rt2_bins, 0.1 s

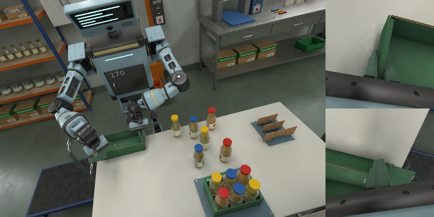R 554 -193 92, -2 3 -100, 47 -88 -4, 0. L 459 21 32, 52 0 -86, 0 -100 0, 9. Base. Camera 1143 143 878, -73 4 -68, 19 97 -15

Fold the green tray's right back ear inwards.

0 129 127 122 132 129 115 254 128 128 128 128 128 128 254 128 128 128
